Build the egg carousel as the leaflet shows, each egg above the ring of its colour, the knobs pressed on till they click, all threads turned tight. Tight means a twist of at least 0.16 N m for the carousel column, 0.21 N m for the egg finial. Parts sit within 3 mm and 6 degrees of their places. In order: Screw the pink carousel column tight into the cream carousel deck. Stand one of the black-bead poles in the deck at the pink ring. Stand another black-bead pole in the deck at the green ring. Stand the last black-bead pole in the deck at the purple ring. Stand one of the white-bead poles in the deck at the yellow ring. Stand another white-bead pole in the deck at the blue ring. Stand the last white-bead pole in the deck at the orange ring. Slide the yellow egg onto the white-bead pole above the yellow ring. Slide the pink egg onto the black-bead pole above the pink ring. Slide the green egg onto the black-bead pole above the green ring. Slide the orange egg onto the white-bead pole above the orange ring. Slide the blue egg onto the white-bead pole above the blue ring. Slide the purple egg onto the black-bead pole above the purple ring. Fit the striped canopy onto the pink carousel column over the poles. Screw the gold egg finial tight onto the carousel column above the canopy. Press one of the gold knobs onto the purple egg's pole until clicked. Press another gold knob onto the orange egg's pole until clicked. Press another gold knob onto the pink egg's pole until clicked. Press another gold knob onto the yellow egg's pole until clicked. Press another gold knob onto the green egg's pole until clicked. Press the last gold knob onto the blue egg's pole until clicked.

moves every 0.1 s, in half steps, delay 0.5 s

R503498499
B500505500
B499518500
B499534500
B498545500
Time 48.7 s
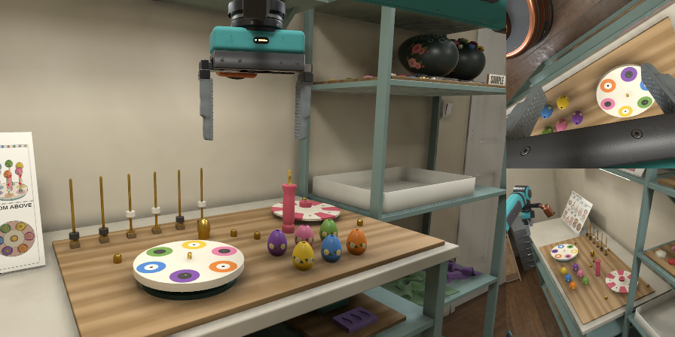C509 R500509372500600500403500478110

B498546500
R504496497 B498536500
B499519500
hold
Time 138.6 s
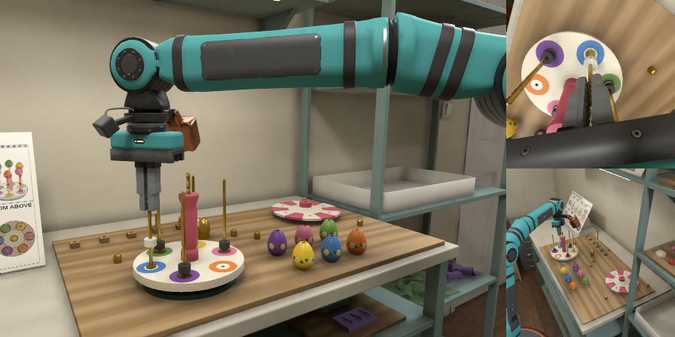C509 R456542406500600500403500524005

R507426562500502500500
R507452593
R498484624
R484502640500502500500
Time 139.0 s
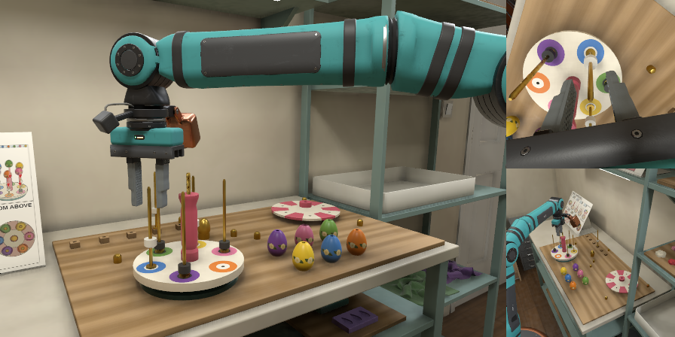C509 R456539406500600499403500524036

R469514646502502501500
R459518645502504501500
R451518643
R445518640
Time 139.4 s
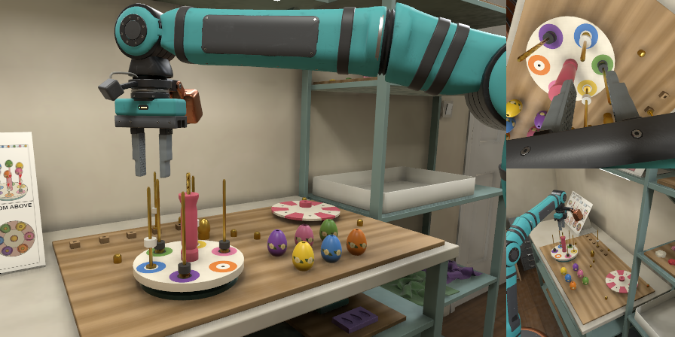C509 R456528414500600499403500525036

R443518635502502501500
R444516624
R456512601500502500500
R467508575500502500500
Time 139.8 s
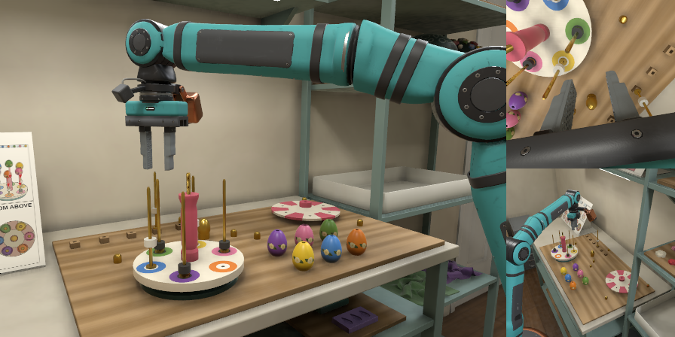C509 R451530440500600499404500526036

R483504543
R493500519
hold
hold
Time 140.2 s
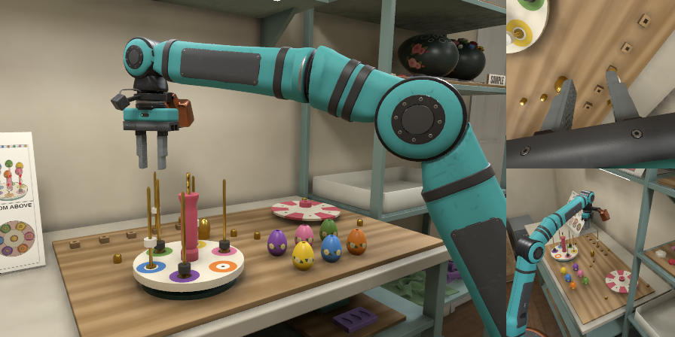C509 R442533459500600500404500527036

hold
hold
R507502513
R511510528502500501486
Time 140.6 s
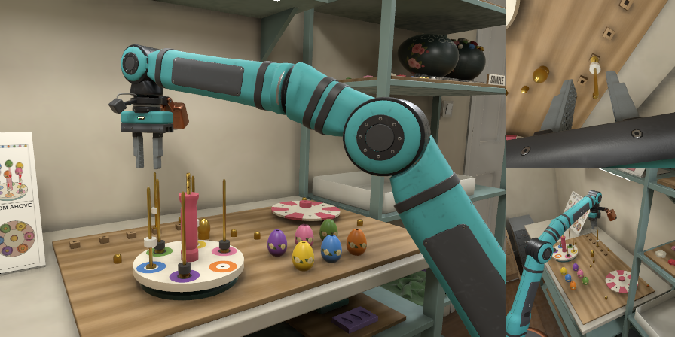C509 R438534469500600499404500528036

R512536538
R513558536
R509568522500500500500
R505558512
R503536504
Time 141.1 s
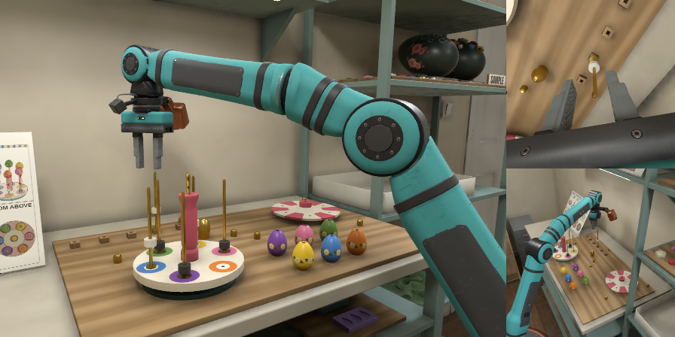C509 R438534470500600500404500528036

hold
hold
R504498497500500500478
hold
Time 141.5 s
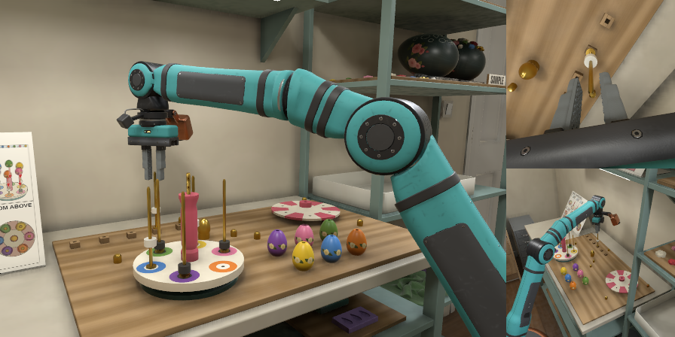C509 R439544475500600500404500528022

hold
hold
R503496499
hold
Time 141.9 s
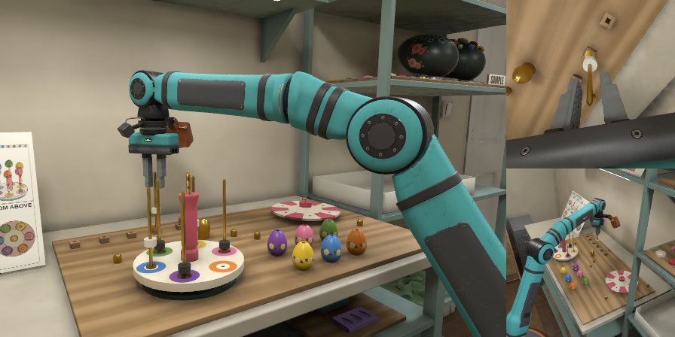C509 R439547476500600500404500528022

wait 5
R503476499
R506460496
R524446483
R547448465
R581452440
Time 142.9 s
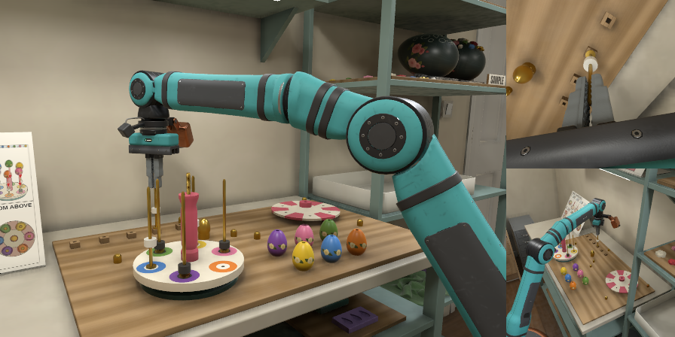C509 R439547476500600500404500528005

R607458420
R627466407500502500500
R634470402
R637472401
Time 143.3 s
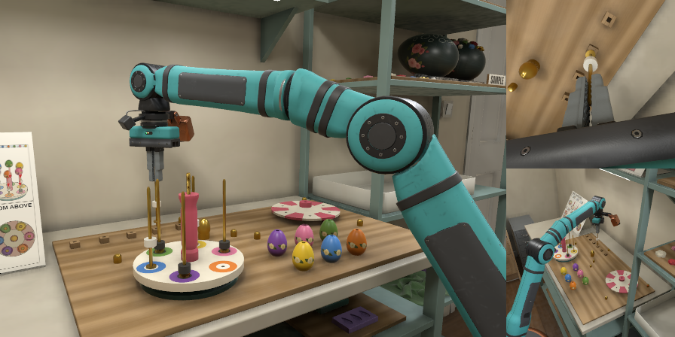C509 R441542475500600500404500528005

R635472400
R633470396
R629470390
R618470380501502498500
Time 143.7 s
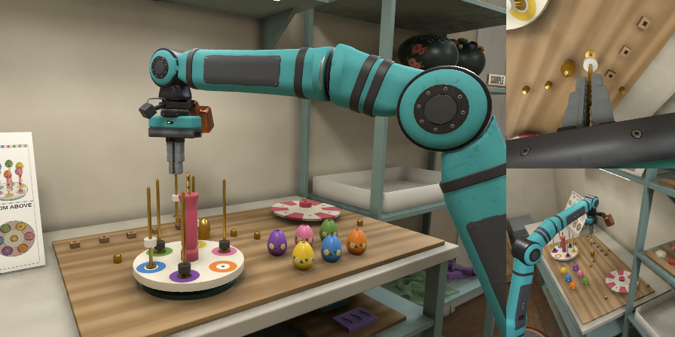C509 R457536463499600500404499529005

R599470370
R557474361
R512482356
R475508367
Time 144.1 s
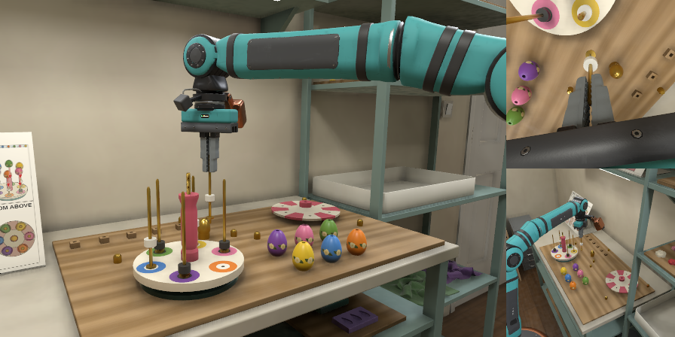C509 R479532447499600500404499529005

R457534385
R463552419
R477556453
R490540479
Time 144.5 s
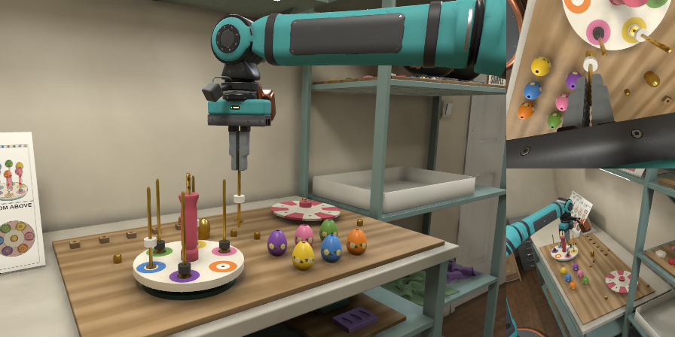C509 R493528426500600501405500530005

hold
hold
hold
R501498498
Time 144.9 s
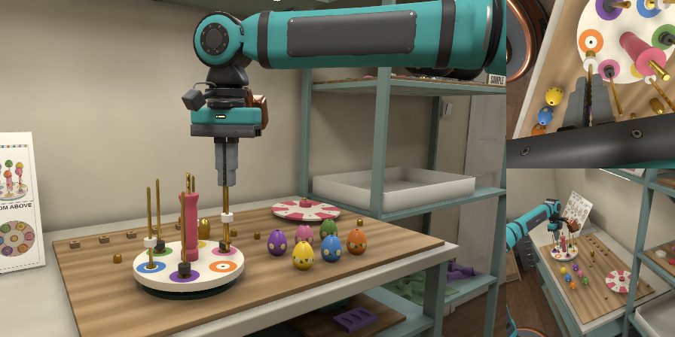C509 R488533409501600501405500530005

hold
hold
hold
R503498499
hold
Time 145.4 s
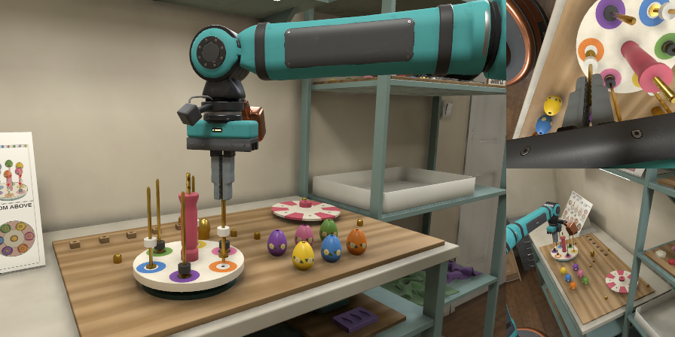C509 R487537407500600500405500530005

hold
R501498498
R501500498
R501502498
R501506498
R503508499
R503510499
R504512497
R504512497
R501512498
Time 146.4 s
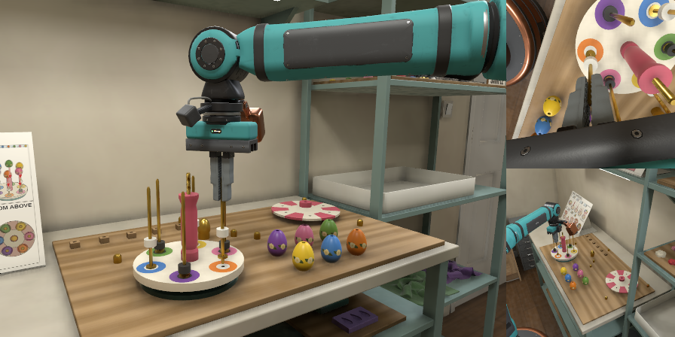C509 R486538407500600500405500530005

R503510499
R503508499
hold
hold
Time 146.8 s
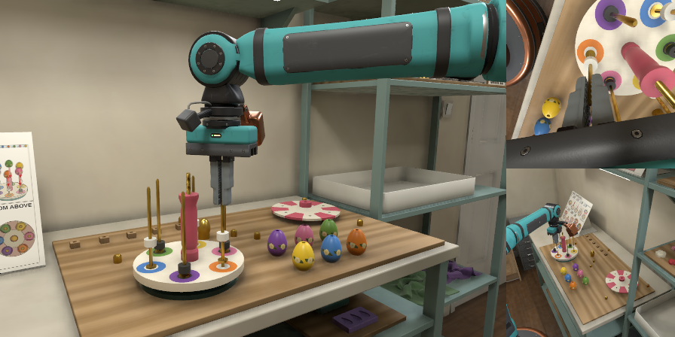C509 R486540407500600500405500530005

hold
R501498498500502500531
R501494498
R503476499
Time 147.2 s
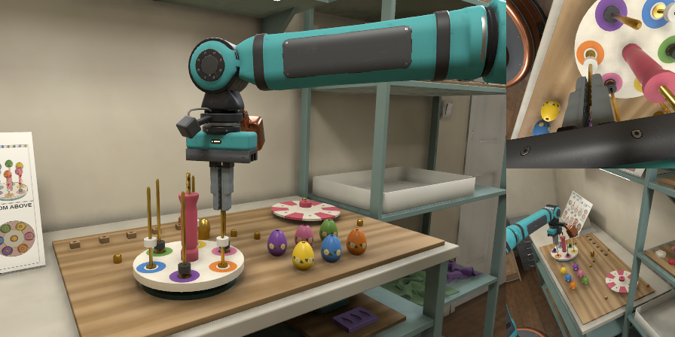C509 R486542407500600500405500530005

R504454500
R510426507
R520414519
R539434538500498500500
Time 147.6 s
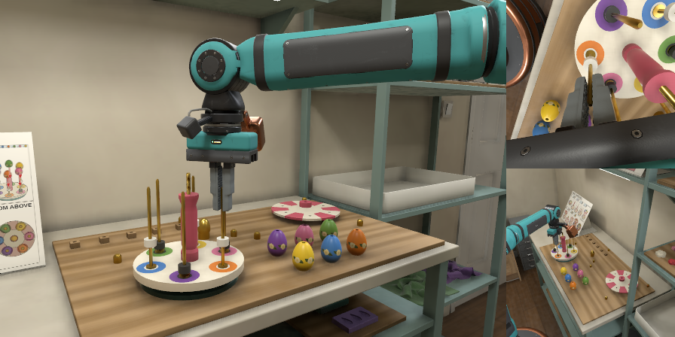C509 R486542407500600500405500530017

R564470555
R597510556
R626536548500498500528
R642556529
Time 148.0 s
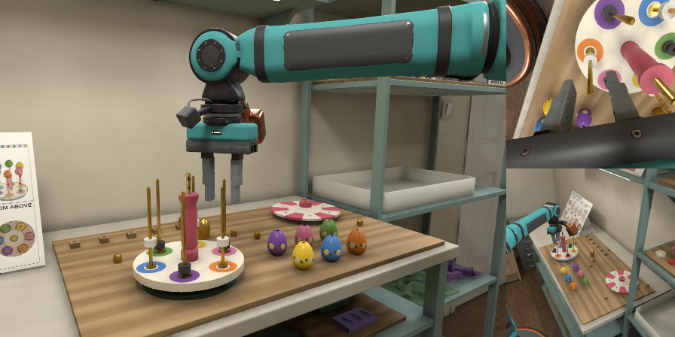C509 R487537408500600500405500531036

R640574516
R613598507
R583616504
R548608502
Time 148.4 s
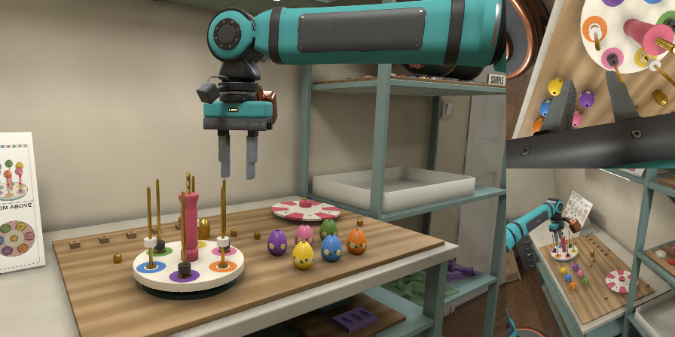C509 R495530415500600500405500530036

R527586500
R510552498
hold
hold
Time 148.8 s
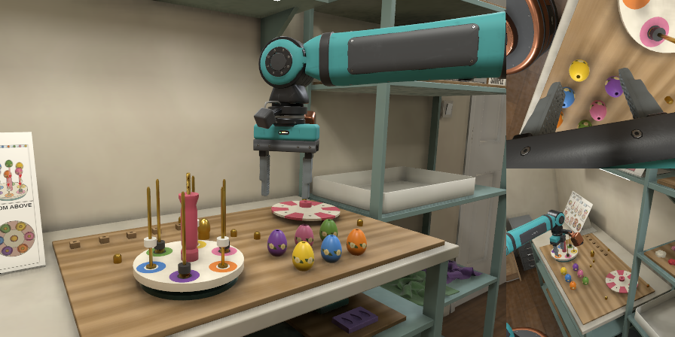C509 R516541419500600500404500529064

hold
hold
R507506513
R510518525500500500494
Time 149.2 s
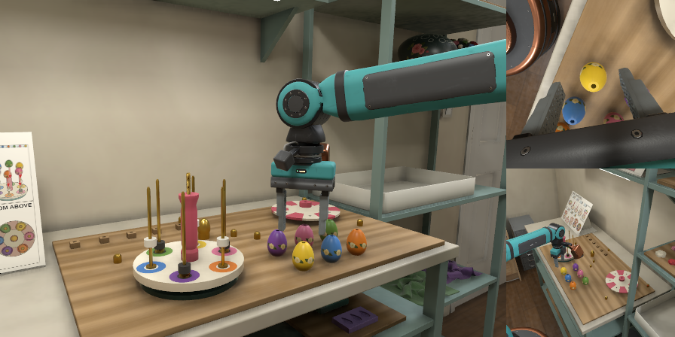C509 R522557420500600500404500529064

R512548530
R510572525
R508580515
R505568507
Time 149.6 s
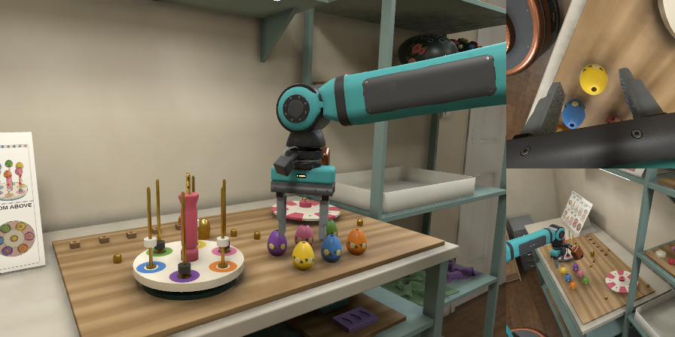C509 R523558420500600500404500529064

R504542502
hold
hold
R501498498500500500480
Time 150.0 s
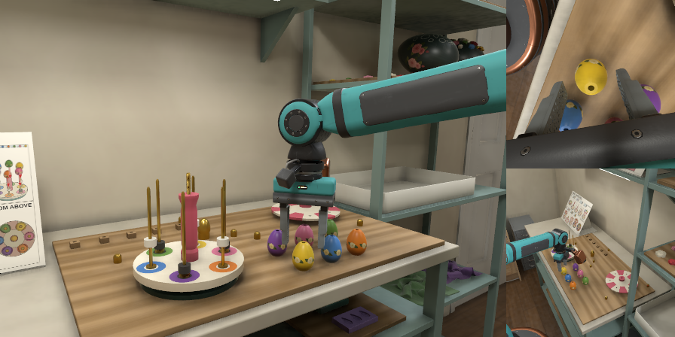C509 R524566424500600500404500529058

hold
hold
R503498499
hold
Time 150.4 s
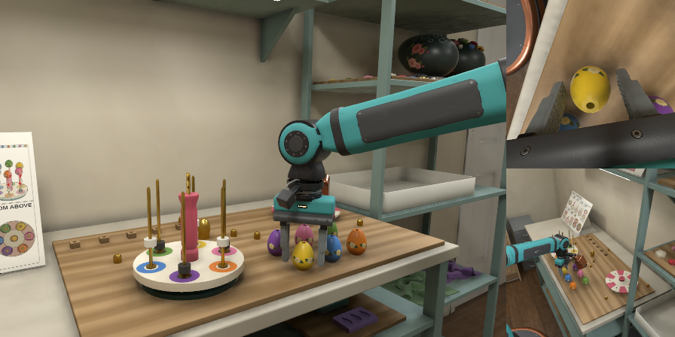C509 R524573425500600500404500529058

R503498499502500501495
hold
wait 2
R501480498
R498460499
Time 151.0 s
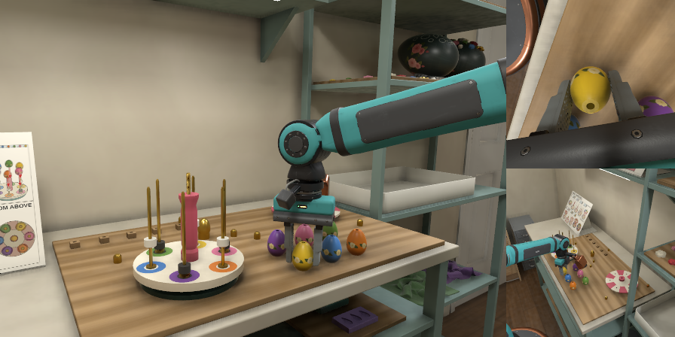C509 R524573425500600500404500529041

R484430505499496502500
R464408513499494502500
R436398526500488500500
R411398534500486500500
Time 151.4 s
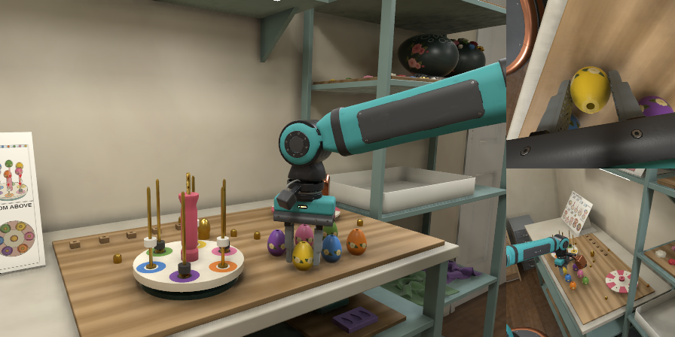C509 R524573425500600500404500529041

R394406538500482500500
R384410540500480500500
R380412534500480500500
R378412528499480502500
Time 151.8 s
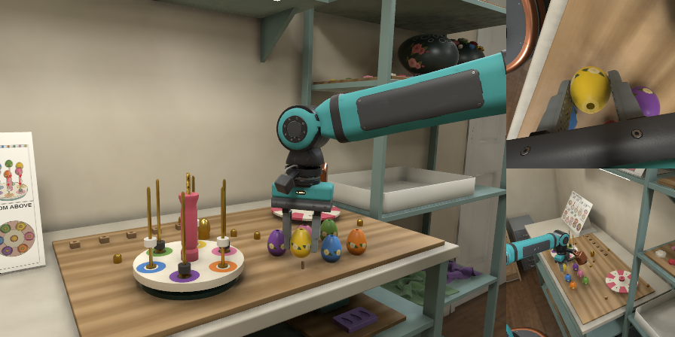C509 R522564426500600500404500528041

R377414517499480502500
R378414506499480502500
R382422494500482500500
R394434487500484500500
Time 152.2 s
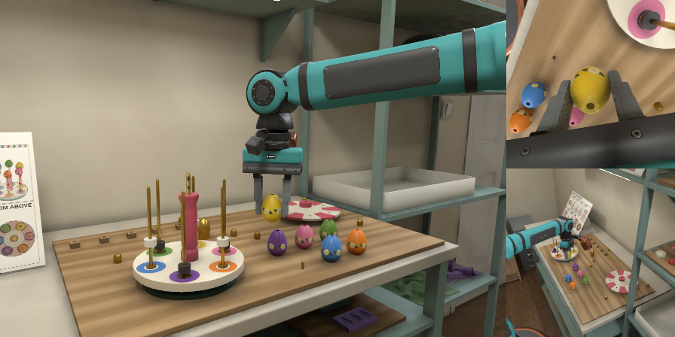C509 R507549431500600500402500519041

R418458486499486502500
R445482488499490502500
R470496492
hold
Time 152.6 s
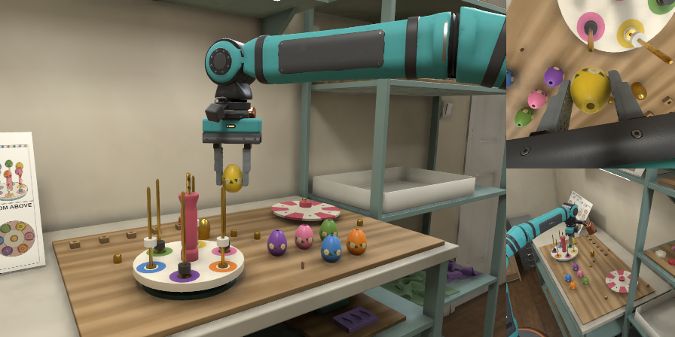C509 R487535435500600500400500508041

hold
hold
hold
R503504499
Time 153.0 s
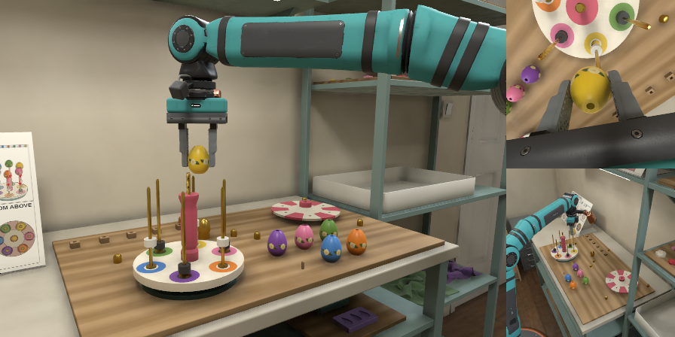C509 R472527434500600500400500500041

R501508498
R501514498
R501516498
R503524499
R503536499
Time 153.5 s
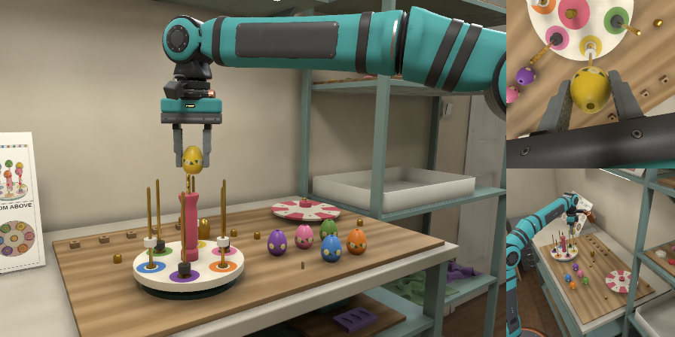C509 R470528433500600500400500499041

R503556499
R503576499
R503584499
R503582499
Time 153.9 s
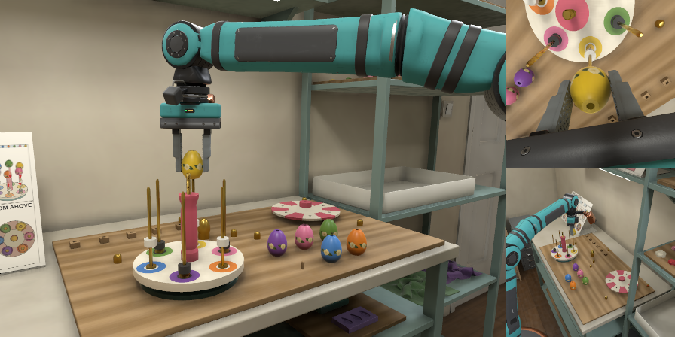C509 R470530433500600500400500499041

R504564497
R504546497
R504524497
hold
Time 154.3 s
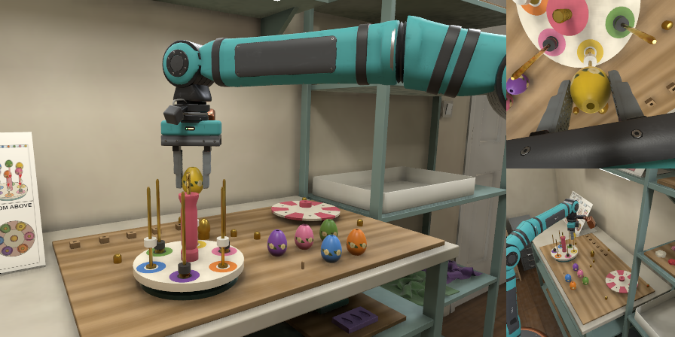C509 R470540433500600499400500499041

hold
hold
R501498498500500500517
R501492498
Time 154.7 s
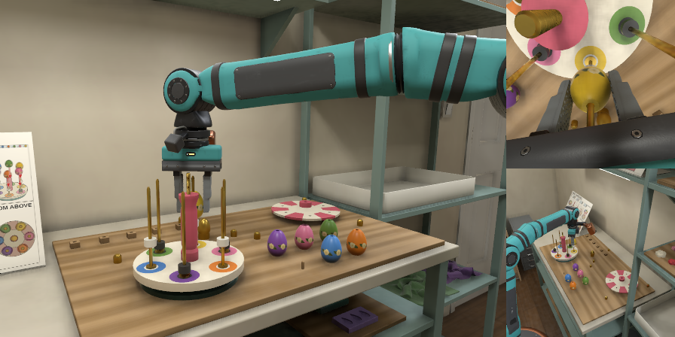C509 R470551433500600499400500499041

R501478498
R504458502
R512442513498506499500
R525438530496512500500
R545458558488524501500
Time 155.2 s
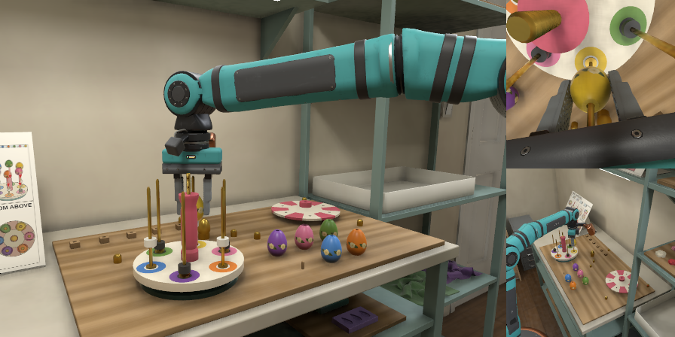C509 R470552433500600500400500499056

R567484581484534501506
R596514586480544504500
R617530574478548504500
R635536552479550507500
